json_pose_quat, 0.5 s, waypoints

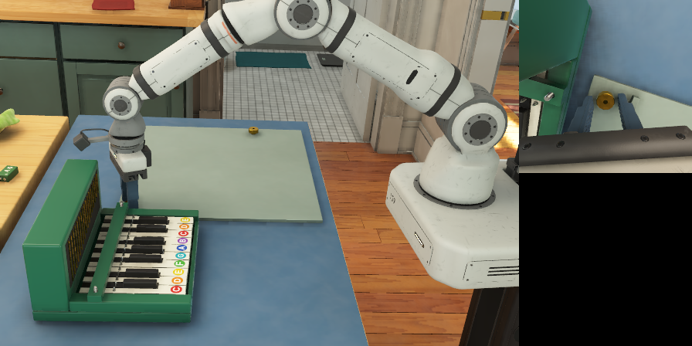R 727 -76 910, 0 1 -100, 31 -95 -1, 35. Camera 647 1046 1571, -15 -87 -47, -99 14 5
{"arm": {"position": [0.727, -0.076, 0.910], "rotation": [0.005, -0.988, -0.157, -0.001], "gripper": 0.035}}

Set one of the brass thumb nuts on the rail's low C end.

{"arm": {"rotation": [0.004, -0.987, -0.158, -0.001], "gripper": 0.000}}
